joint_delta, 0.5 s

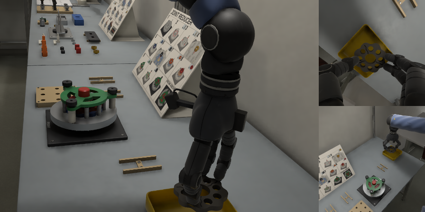R joints -7 132 -27 84 -58 46 64, 514 -923 87, 1 1 -100, 90 44 2, 65, tips 0 -45 172, 15 42 172, -15 43 172. Torso joints 410. Base. Camera 140 -1259 450, 56 72 -41, 81 -58 8

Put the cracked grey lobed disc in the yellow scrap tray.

R511498478506507495474485t500516496i500489498m500489498 T501 B500500500
